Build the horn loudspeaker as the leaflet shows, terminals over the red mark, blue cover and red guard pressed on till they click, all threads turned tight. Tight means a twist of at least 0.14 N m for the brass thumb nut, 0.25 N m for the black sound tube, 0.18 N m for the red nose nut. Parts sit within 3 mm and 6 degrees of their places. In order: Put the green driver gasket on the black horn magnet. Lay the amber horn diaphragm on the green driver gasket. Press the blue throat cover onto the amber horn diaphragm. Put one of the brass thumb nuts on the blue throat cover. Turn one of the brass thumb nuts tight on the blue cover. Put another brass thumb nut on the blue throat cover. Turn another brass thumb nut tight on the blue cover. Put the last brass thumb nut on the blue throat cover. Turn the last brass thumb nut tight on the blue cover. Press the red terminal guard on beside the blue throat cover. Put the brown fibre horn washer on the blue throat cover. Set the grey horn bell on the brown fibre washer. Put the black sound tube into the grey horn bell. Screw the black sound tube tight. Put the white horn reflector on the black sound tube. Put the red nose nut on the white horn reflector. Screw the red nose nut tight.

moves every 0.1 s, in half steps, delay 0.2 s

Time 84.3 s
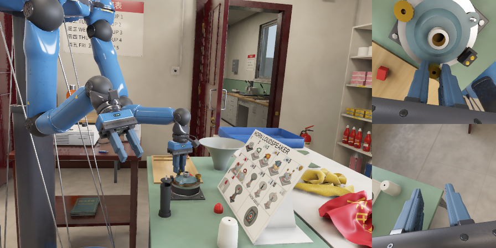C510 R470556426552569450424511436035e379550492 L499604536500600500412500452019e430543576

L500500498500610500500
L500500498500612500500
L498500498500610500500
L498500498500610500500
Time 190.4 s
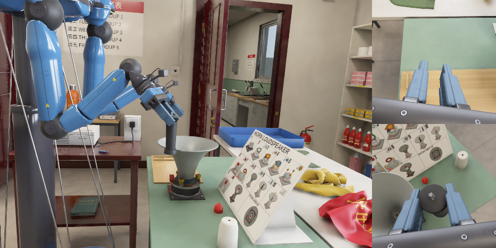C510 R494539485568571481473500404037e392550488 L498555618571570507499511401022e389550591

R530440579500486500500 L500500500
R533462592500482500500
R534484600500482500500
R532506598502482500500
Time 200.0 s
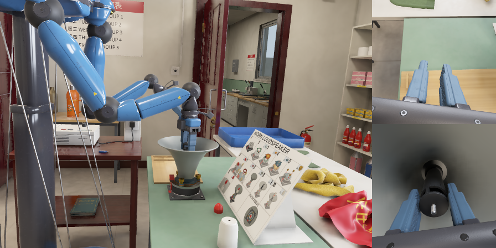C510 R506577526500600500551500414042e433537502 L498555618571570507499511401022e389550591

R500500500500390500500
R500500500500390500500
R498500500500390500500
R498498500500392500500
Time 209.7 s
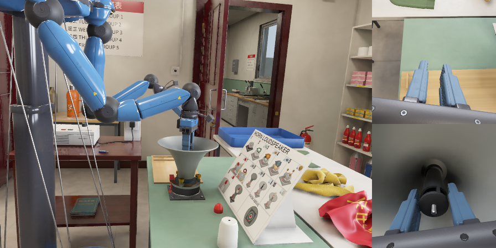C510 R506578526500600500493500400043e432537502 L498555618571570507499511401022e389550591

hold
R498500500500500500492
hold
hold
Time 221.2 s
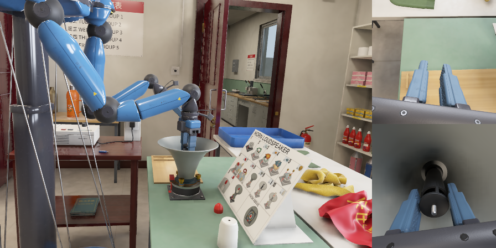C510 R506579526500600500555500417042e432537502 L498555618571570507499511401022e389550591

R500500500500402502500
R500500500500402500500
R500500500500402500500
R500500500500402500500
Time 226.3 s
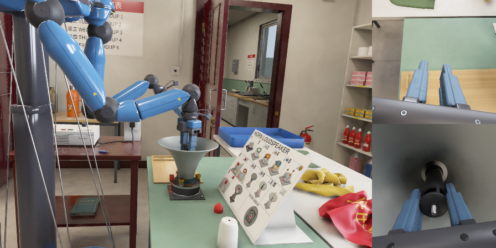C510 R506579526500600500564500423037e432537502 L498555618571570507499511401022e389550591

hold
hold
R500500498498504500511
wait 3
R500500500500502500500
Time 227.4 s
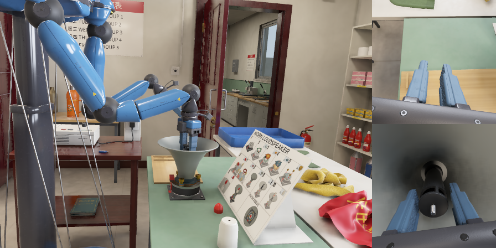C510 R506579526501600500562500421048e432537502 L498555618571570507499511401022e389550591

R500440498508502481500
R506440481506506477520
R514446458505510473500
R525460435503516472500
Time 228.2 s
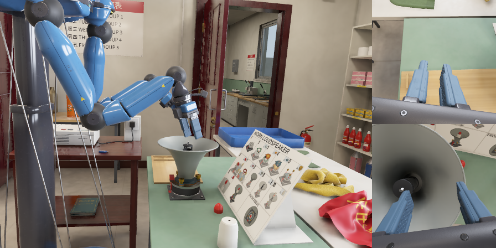C510 R512560510535594504547486413068e424543495 L498555618571570507499510401022e389550591

R535512401506524481500
R533516402506524481500
R535518403506524481500
R533524402506524481500
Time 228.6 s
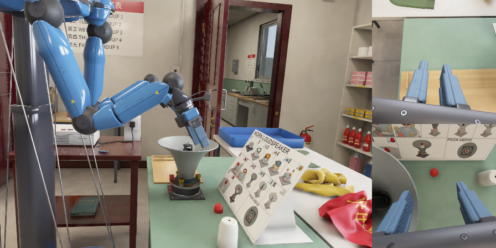C510 R519562488548588500527485405068e419545488 L498555618571570507499510401022e389550591

R533528404508524481500
R532534408510522481500
R531542412507520483500
R530554418507518483500
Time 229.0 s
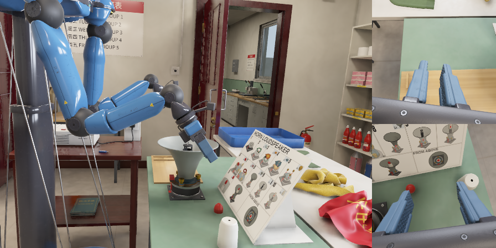C510 R526567467560580495508488401068e417546483 L498555618571570507499510401022e389550591

R527562424509518483500
R523570431509516483500
R520576439507512485500
R515574452504510489500
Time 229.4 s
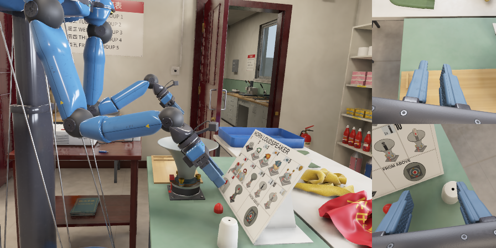C510 R533582447569572491492496400068e417545477 L498555618571570507499511401022e389550591

R510560467504508491500
R507538483
R501518494
R500504500
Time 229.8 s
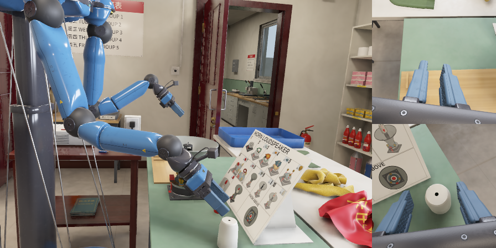C510 R536595439573567489486500401068e419544474 L498555618571570507499511401022e389550591

hold
hold
R506516501
R512530502502500498500
R514534501
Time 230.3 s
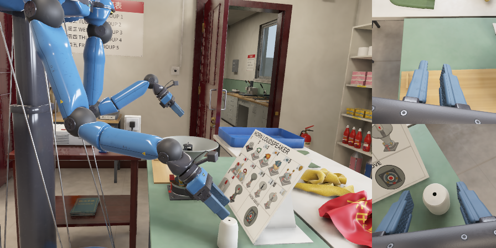C510 R536595439573567489486500401068e419544474 L498555618571570507499511401022e389550591

R514530501
R512528500
R510524500
R508522500
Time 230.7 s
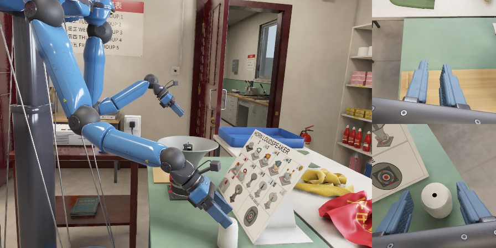C510 R538602439574567490486501401068e423542473 L498555618571570507499511401022e389550591

R509518498
R504512499
hold
R500500500
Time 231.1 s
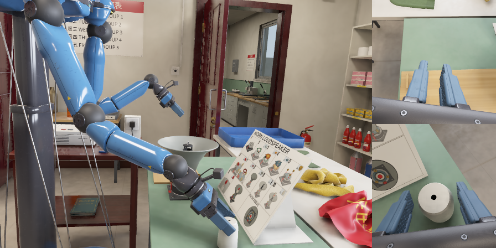C510 R541607439574567490486501401068e427540471 L498555618571570507499511401022e389550591

R500500500500500500473
hold
hold
hold
hold
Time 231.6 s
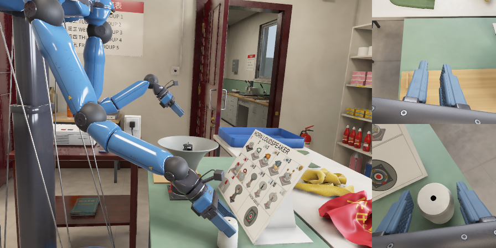C510 R541608439574567490486501401068e428539471 L498555618571570507499511401022e389550591

hold
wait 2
R498478500
R498452502
R496428509500498500500
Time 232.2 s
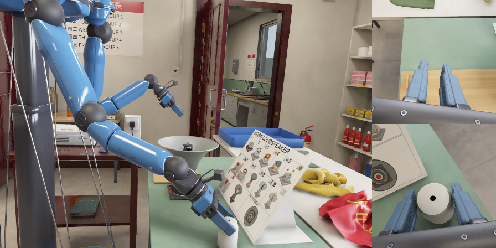C510 R541607439574567490486501401054e427540472 L498555618571570507499511401022e389550591

R494416519500496502500
R491406527500494502500
R490402531500492500500
R490400533500490500500
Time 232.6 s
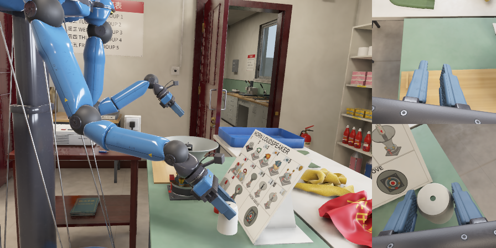C510 R540594441574567491487500401054e423542474 L498555618571570507499511401022e389550591

R489402537500490502500
R485408546502486502500
R478414559502484502500
R474424570500480502500
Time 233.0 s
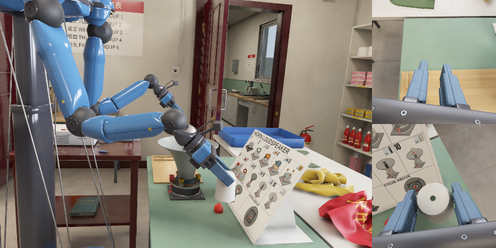C510 R537570449573568496495500400054e419544476 L498555618571570507499511401022e389550591

R472434580500478502500
R470444590502476502500
R468452594502474502500
R465460597502472502500
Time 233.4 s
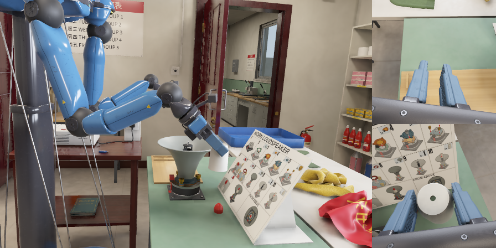C510 R531554465572569507509500400054e418545480 L498555618571570507499511401022e389550591

R463466599502472502500
R462470603502472500500
R462474603502472498500
R462478605502472498500
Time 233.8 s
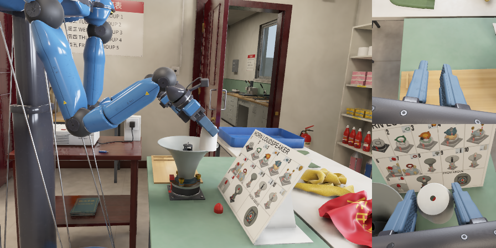C510 R525546483569570519526501404054e416546482 L498555618571570507499511401022e389550591

R462482605502472498500
R462494603502472498500
R462510601503472496500
R467534585503476496500
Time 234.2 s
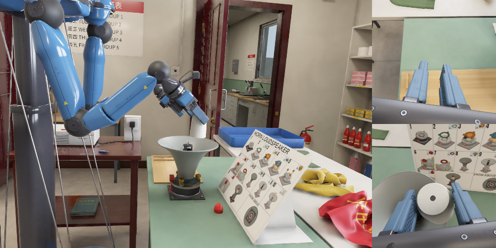C510 R517542506564569533545501411054e413547487 L498555618571570507499511401022e389550591

R475556568503480496500
R483570546502486498500
R489574524
R494570509500498498500
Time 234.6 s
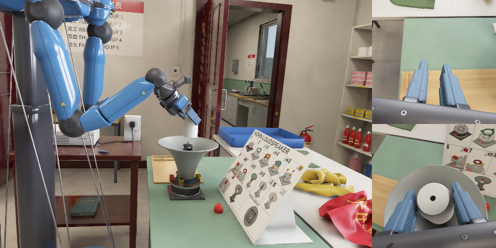C510 R509551526558567546561501421054e404549489 L498555618571570507499511401022e389550591

R498564502
R500558500
R500550500
R498530500
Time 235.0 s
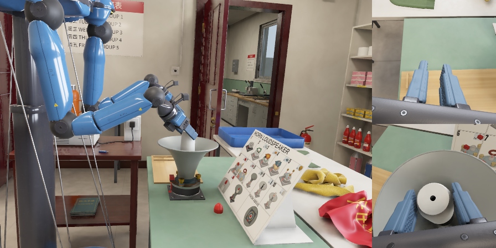C510 R509564528558566547563501422054e399550489 L498555618571570507499511401022e389550591

R500510498
hold
R500498500
hold
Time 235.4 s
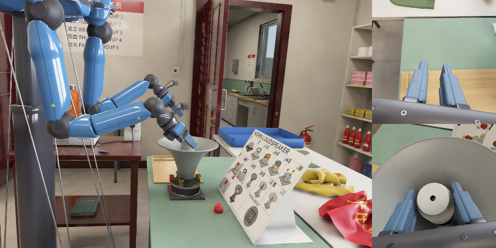C510 R509571528558566547563501422054e397550489 L498555618571570507499511401022e389550591

hold
R500504500
R500508500500500502500
R500510500
R500510500
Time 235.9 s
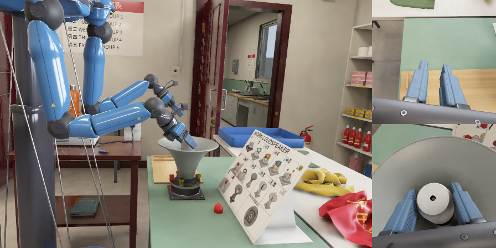C510 R509572528558566547563501422054e397550489 L498555618571570507499511401022e389550591

R500514500
R500516500
hold
hold
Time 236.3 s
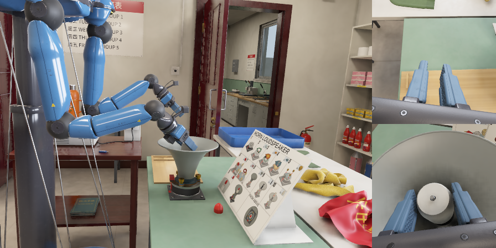C510 R509575528557567547563501422054e397550489 L498555618571570507499511401022e389550591

hold
R500500500500498500510
hold
hold
hold
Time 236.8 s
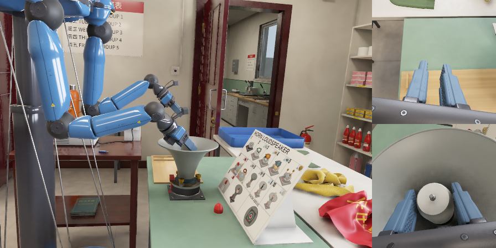C510 R509576528557567548563501423054e397550489 L498555618571570507499511401022e389550591

hold
hold
R494488497
R489470492
R484456487
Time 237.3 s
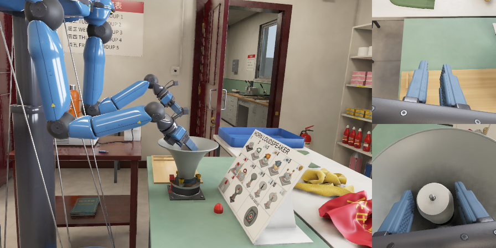C510 R509576528557567548563501423064e397550489 L498555618571570507499511401022e389550591

R483450482
R492448470500502500484
R510448449500504500500
R526456430500506500500
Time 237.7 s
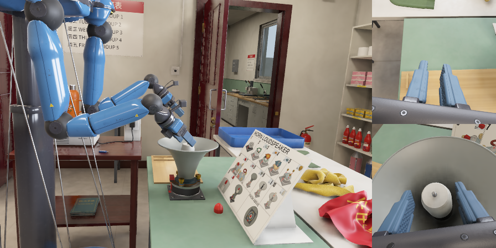C510 R506567525557567548563501423064e396550488 L498555618571570507499511401022e389550591

R538466418500506502500
R545486415500508502500
R549506416500512500500
R552526418498516500500
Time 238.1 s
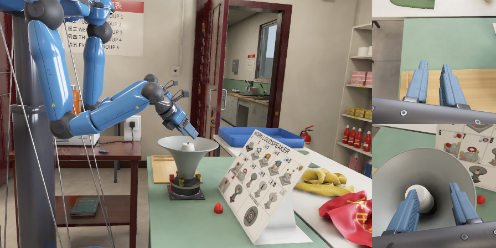C510 R510557511559567546560501420048e402549486 L498555618571570507499510401022e389550591

R553540425498516500500
R549554434498516500500
R547568446498516500500
R542580461498514500500
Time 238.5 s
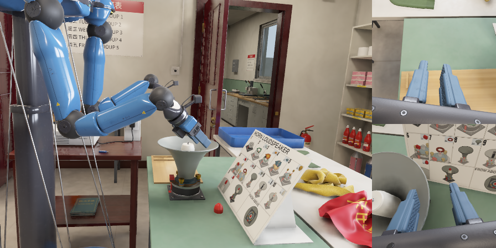C510 R521562493563567539552501415048e410548483 L498555618571570507499511401022e389550591

R535588478498512500500
R526594493500510500500
R521596506500508500500
R518596514498506500500
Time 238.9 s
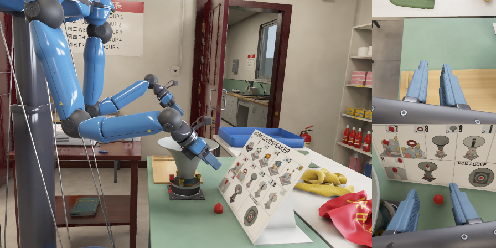C510 R530579484566568532543501410048e414546481 L498555618571570507499511401022e389550591

R512594521498506500500
R508582520
R504564519
R502542513500502500500
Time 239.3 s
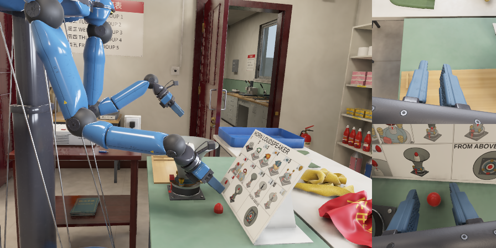C510 R535600486567568529539501408048e418545482 L498555618571570507499511401022e389550591

hold
hold
hold
hold
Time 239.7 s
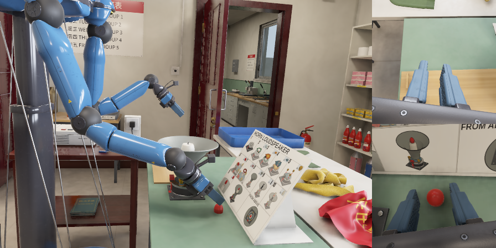C510 R536610488568568528538501407048e421544482 L498555618571570507499511401022e389550591

R505516505498500500500
R510532510
R513534509
R511530506
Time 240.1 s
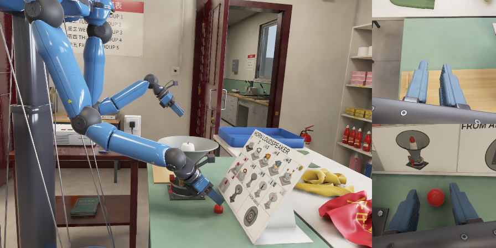C510 R536611489568568528537500407048e421544482 L498555618571570507499511401022e389550591

R511528506
R509524504
hold
R500502500
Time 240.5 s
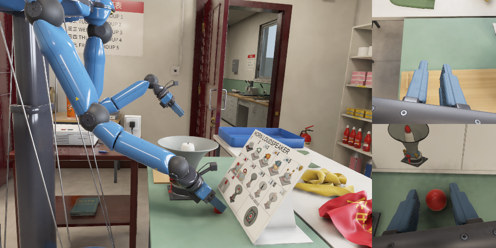C510 R538618490568568528538500407048e428540482 L498555618571570507499511401022e389550591

hold
R498500500500500500472
R500500500
hold
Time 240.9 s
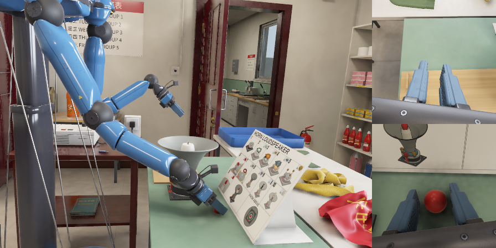C510 R539620491568568528538500407048e431539482 L498555618571570507499511401022e389550591

hold
hold
hold
hold
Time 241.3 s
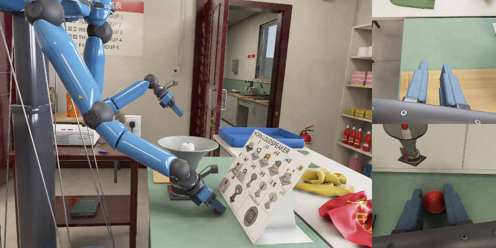C510 R539620491568568528537500407032e431539482 L498555618571570507499511401022e389550591

hold
R500496500 L500496500
R500482500e498484502 L500482500e498484500
R500466500e498466502 L500466500e498466500
R500452500e494460501 L500452500e500458500
R498448500e489464502 L498450500e504460501
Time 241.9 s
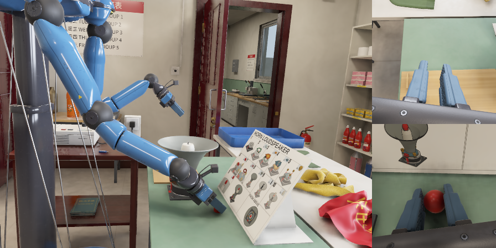C510 R539618491568568528538500407031e430538482 L498554618571570507499511401022e389549591

R498452500e494464501 L498454500e502460500
R500458500e500460500 L500460500e498460500
R500462500e500460500 L500462500e498460500
R500464500e502460500 L500464500e496460499
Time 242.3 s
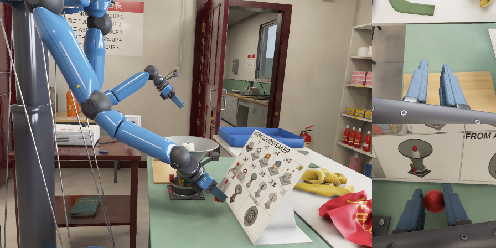C510 R539608490568568528537500407031e429530482 L498543618571570507499511401022e390540591

R500474500e510456500 L500474500e493460497
Re510472500
L500498500
hold
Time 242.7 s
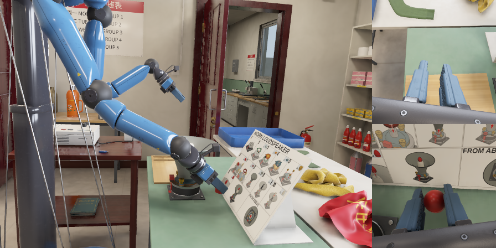C510 R539600491568568528538500407031e430521482 L498536618571570507499511401022e389531591

hold
hold
R497476493
R494450487500498498500
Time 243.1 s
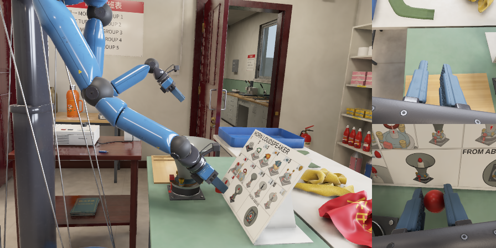C510 R539600491568568528538500407031e431520482 L498536618571570507499511401022e389531591

R490424480500496498500
R484406477500496500500
R479398482500494500500
R474398489500492500500
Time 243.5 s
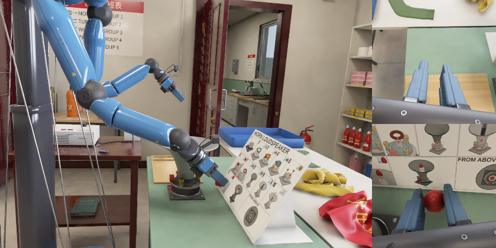C510 R538591488568567529539500408031e424523482 L498536618571570507499511401022e389531591

R464402505500488500500
R453408522500486500500
R441428544500482500500
R435448565500480500500
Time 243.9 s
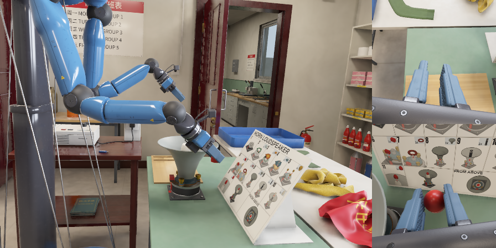C510 R532569486566568532544499410031e414527482 L498536618571570507499511401022e389531591

R434472581502480500500
R434492591502482500500
R441512595502486500500
R450524590502488500500
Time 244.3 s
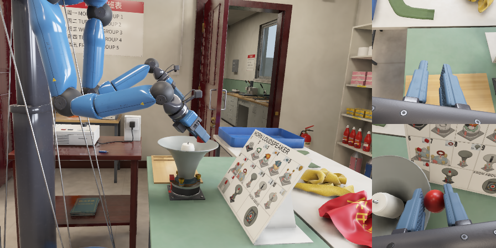C510 R518557498561568540555499417031e404529485 L498536618571570507499511401022e389531591

R464528572
R476524552500496500500
R486514528500496500500
R494504511
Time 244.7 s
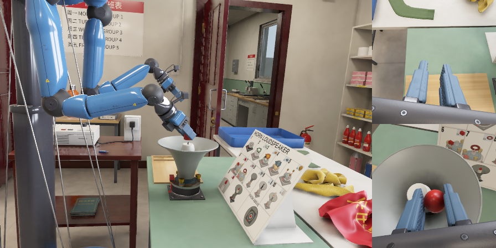C510 R507561517558568545562500421031e394531487 L498536618571570507499511401022e389531591

hold
hold
hold
R504502511
